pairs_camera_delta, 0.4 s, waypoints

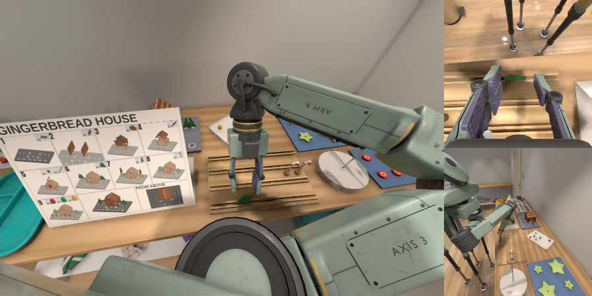R 60 96 401, 3 91 40, -100 5 -4, 46. Base. Head 13 50. Camera 1343, 0 -64 -77

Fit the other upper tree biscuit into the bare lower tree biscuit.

position x=+7 y=+13 z=+2 rotation rx=-0.8 ry=-0.8 rz=-1.5 | base forward=+0 left=+0 turn_left=+0.0
